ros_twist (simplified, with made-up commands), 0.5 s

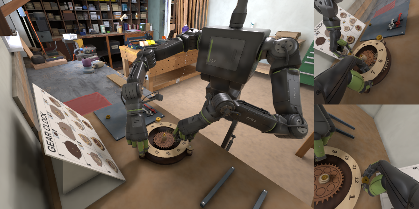R 628 -48 907, 0 0 -100, 58 81 0, 16, tips 12 33 123, 24 63 124, 6 65 125, -10 43 56, -22 42 51. L 467 47 895, 2 -1 -100, -62 78 -2, 26, tips 15 -27 124, 23 -67 125, 6 -68 125, -10 -43 56, -22 -42 51. Base. Camera 886 252 1362, -63 -55 -54, -67 75 2

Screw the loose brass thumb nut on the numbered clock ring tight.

right_twist: {linear: {x: 0.000, y: -0.002, z: 0.000}, angular: {x: 0.00, y: 0.00, z: -0.18}}
right_gripper: {position: 0.001}
right_thumb: {thumb_x: 0.005, thumb_y: 0.002, thumb_z: -0.001}
right_index: {index_x: 0.000, index_y: 0.000, index_z: 0.000}
right_middle: {middle_x: 0.000, middle_y: 0.000, middle_z: 0.000}
right_ring: {ring_x: 0.000, ring_y: 0.000, ring_z: 0.000}
right_little: {little_x: 0.000, little_y: 0.000, little_z: 0.000}
left_twist: {linear: {x: 0.000, y: 0.000, z: 0.000}, angular: {x: 0.00, y: 0.00, z: 0.00}}
left_gripper: {position: 0.011}
left_thumb: {thumb_x: 0.000, thumb_y: 0.000, thumb_z: 0.000}
left_index: {index_x: 0.000, index_y: 0.000, index_z: 0.000}
left_middle: {middle_x: 0.000, middle_y: 0.000, middle_z: 0.000}
left_ring: {ring_x: 0.000, ring_y: 0.000, ring_z: 0.000}
left_little: {little_x: 0.000, little_y: 0.000, little_z: 0.000}
cmd_vel: {linear: {x: 0.000, y: 0.000}, angular: {z: 0.000}}
